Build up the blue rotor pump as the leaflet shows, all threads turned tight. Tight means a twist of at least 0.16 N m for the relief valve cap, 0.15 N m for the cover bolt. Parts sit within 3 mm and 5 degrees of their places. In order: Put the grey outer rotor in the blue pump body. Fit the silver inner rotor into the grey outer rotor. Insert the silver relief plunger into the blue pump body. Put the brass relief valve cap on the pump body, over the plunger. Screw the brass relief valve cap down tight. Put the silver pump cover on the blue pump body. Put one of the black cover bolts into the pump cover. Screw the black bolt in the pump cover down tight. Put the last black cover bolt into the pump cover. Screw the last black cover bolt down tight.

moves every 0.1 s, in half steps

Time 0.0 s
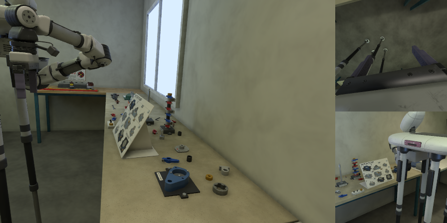C513 R387534409500600500534500406110e417496491

hold
B503500500
B511498500
B522497500
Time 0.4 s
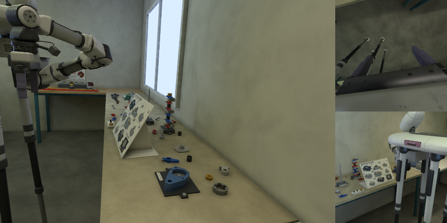C513 R388534410500600500534500406110e418496491

B535495500
B546494500
B555492501
B561491501
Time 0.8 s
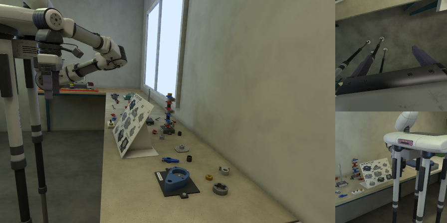C513 R407534413500600500534500406110e435496495

B567491501
B571490500
B572490500
B571490500
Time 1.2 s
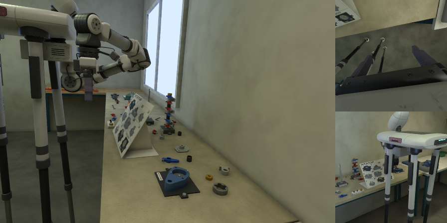C513 R436534419500600500534500406110e462496500

B569491500
B564491501
B558492501
B549493501
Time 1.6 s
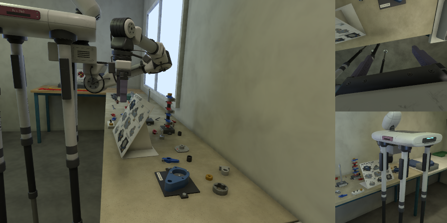C513 R461534424500600500534500406110e488496506

B540495500
B528496500
B517498500
hold
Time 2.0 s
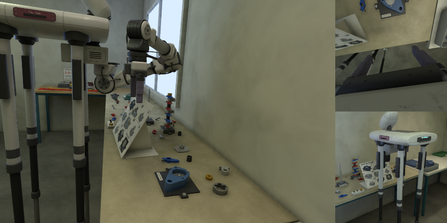C513 R471534427500600500534500406110e500496508

hold
hold
hold
hold
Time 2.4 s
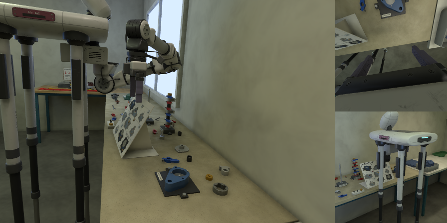C513 R471534427500600500534500406110e500496509

hold
hold
hold
R503502497
R512510489501500504500
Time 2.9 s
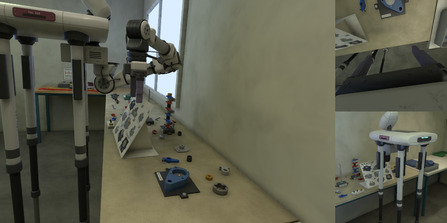C513 R471534426500600500534500406110e500496508

R524522475501500511500e503510490
R542540460500498515500e504514487
R560556448499496516500e505520481
R581574442499496518500e508530473
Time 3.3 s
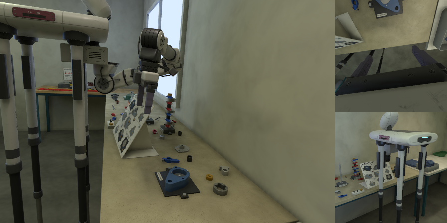C513 R480543418490599500535504407110e501499506

R600594441497496518500e508534473
R619612446496494515500e508538473
R637626458495492509500e506540471
R651636474495490503500e505540468
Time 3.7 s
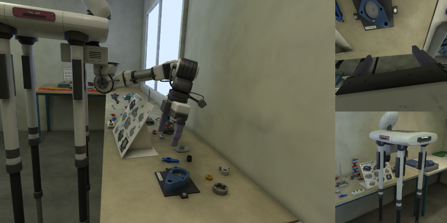C513 R504566409480598498539506408110e503506499

R659640495497492495500e504544472
R662634515497494489500e503540474
R658622530499496483500e500534477
R648604542502498480500e498530479
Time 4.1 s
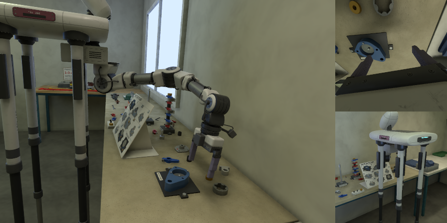C513 R535592412487599497542503410110e503515493

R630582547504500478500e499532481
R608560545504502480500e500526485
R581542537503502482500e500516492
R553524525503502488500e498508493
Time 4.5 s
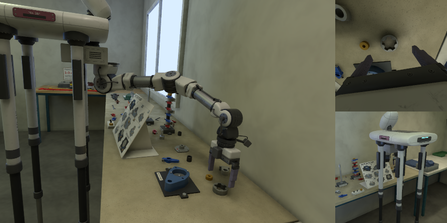C513 R555603421498600499542500409110e503520490

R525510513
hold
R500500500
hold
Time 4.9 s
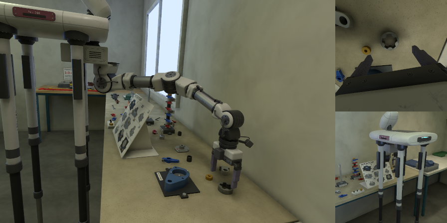C513 R557604422499600500541500409110e503521489

hold
hold
R507512504499500498470
R512526508
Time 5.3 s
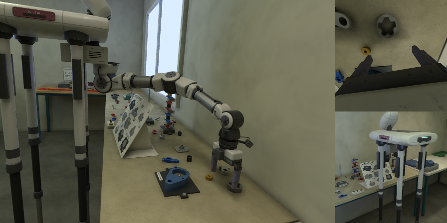C513 R558605422500600500541500409110e503521489

R512540508
R507544504
R504538501
R502524501
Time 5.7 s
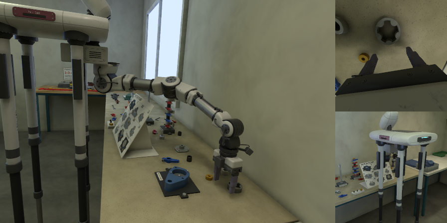C513 R559613423500600500541500409080e503527489

R500510500
R500504500
hold
hold
hold
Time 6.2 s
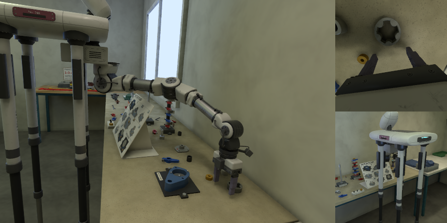C513 R559614423500600500541499409080e503528489

R500488500
R500478500
R500470500e499476502
R500470500
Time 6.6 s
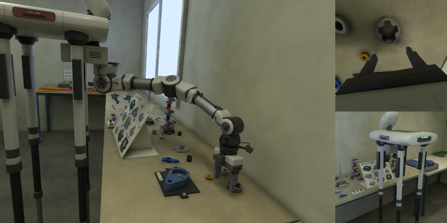C513 R559610423501600500541499409080e503525489

R500474500
R500480500501500502500
hold
hold
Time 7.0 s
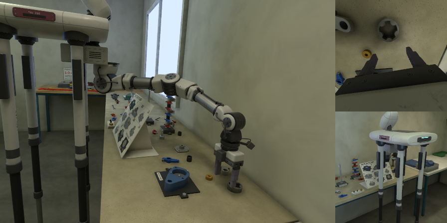C513 R559606423500600500541500409080e503523489

hold
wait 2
R511500505500510494500
R524500509501518490500
R535500514502526486500
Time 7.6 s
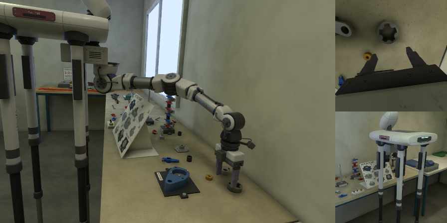C513 R561606424503600500536499407080e503523490

R540502513504530485500
R541502516505532483500
R540500513505530483500
R532500511504524487500
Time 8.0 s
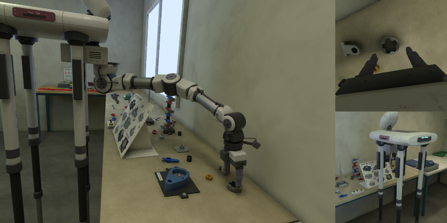C513 R569607426514599501515499401080e504523491

R521500508503516490500e501494502
Re500492500
R504500501
hold
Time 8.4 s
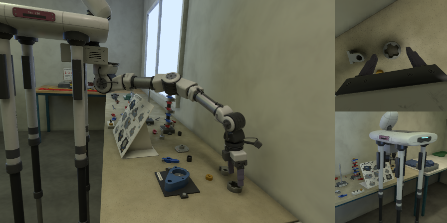C513 R572607428518598501508500400080e504522491

hold
hold
R500520500
R501538498
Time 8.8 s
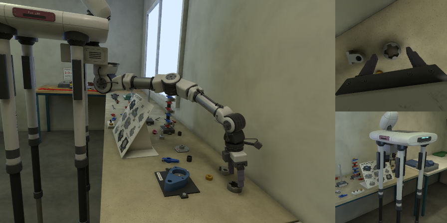C513 R572609428518598501508500400080e504523491

R501542498
R501526498
R500512500
hold
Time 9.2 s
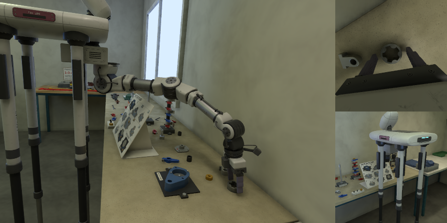C513 R572614427518598501508500400080e503527489

hold
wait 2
R500500500499500502460
R500500500499500502460
R500500500500500500460
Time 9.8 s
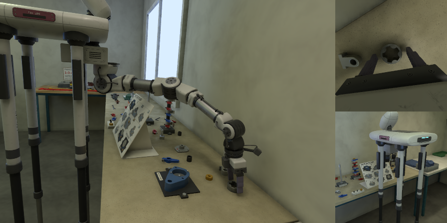C513 R572614427517598501508500400077e503528489

R500500500501500498460
R499500502500500500460
R500500500500500500490
R500490500500500500490
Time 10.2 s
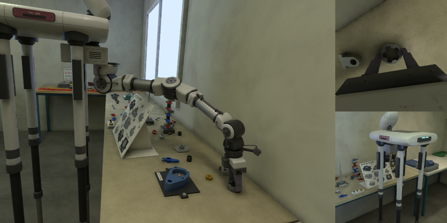C513 R572614427518598501508500400058e503528490

R500476500500500500490
R496454501500498500500
R487436503500494500500e500446515
R465424505500490500500
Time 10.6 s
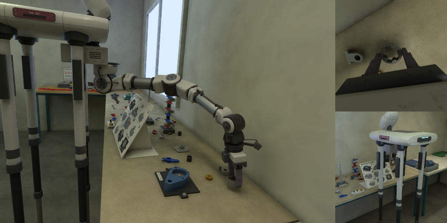C513 R571606427518598502510500400058e504522492

R433424508499484502500
R401442512501480502500e498426558
R383464517501478502500e499444564
R375482517501478502500e500464560
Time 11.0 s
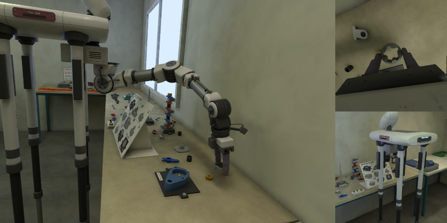C513 R554595429517598504522500402058e503507502

R372492518499476502500e503484555
R373496516500478500500
R375502517502480501500e501494534
R390510513502484501500e503506519
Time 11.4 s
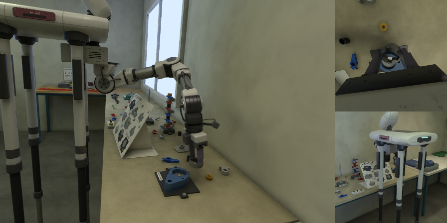C513 R529593433517598506536500407058e503503511

R416526510499486502500
R451530505
R479526502
R494516500
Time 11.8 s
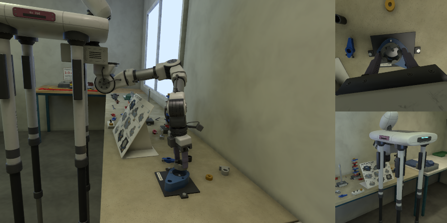C513 R517598434516598507542500409058e504506513

R500508500
hold
hold
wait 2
R498500499
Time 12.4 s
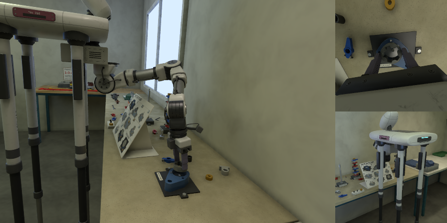C513 R517599434516599507542500409058e504507513

R496504499501500498500
R497510497
R499512498
R499510498
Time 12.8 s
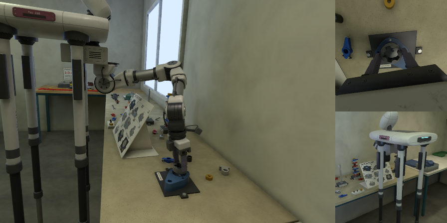C513 R517601434516598507542500409058e504508512

R498510499
R498510499
R500512500
R500512500
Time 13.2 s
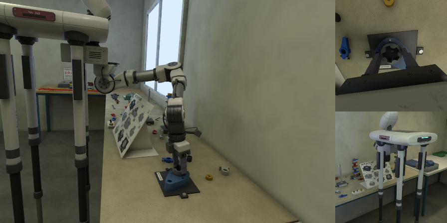C513 R516604433516598507542500409058e505509511

R500512500
R500510500
R500510500
R500508500
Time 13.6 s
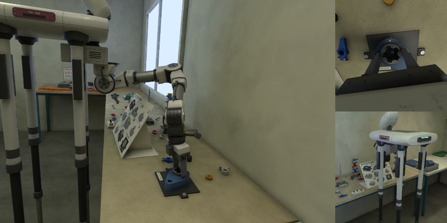C513 R517606434516598507542500409058e505511511

hold
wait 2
R500500500501500498510
Re499494498
hold
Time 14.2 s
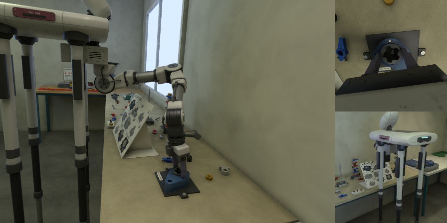C513 R517606433517598508542500409058e505511511

hold
hold
hold
R499490502
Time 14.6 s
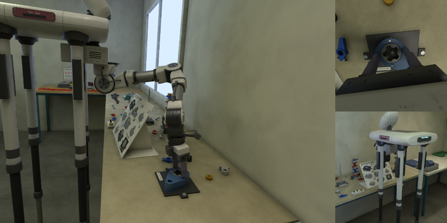C513 R517606433517598507542500409068e505510510

R501472504
R506462523499504502500e494470529
R516464554499508504500
R526474591501514504500
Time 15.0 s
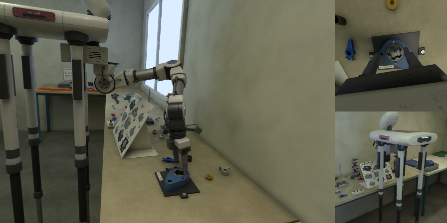C513 R518600438516598507539500408068e504506516

R533482617503520505500
R536488631502524507500e480504631
R537492635502526507500e472514637
R532494636502528507500e462508628
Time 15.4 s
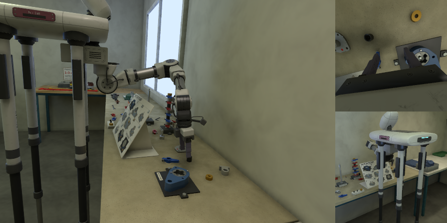C513 R524597463513599505525502403068e500505541

R523494638502528507500e450494619
R508494640502530509500e439486614
R492496639500530508500e427486610
R476496637500532508500e418486608
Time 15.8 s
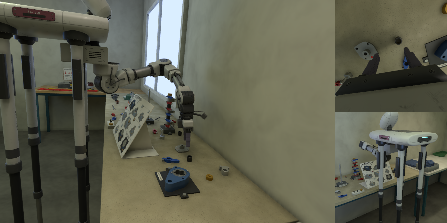C513 R527596490509600503504503400068e488504565

R462496635500532506500e408514613
R450494631500530506500e396520612
R439496628500530506500e387512597
R434494625500528508500e380492580
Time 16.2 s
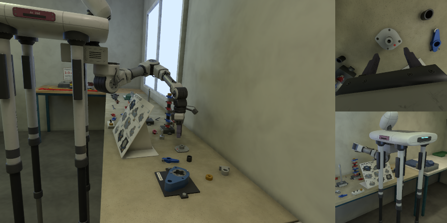C513 R517595517506600501483502401068e468506587

R428494621500528508500e373488568
R429496619500526506500e367486558
R428496617501524504500e364488547
R435498604499520504500e379490530
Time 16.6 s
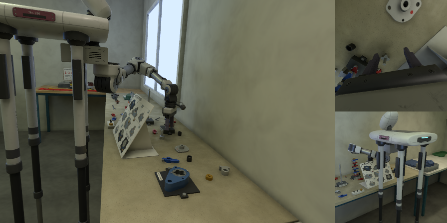C513 R503594540502600500465501406068e441503599

R447504585499516504500
R468510555
R484516527501504502500
R496514507
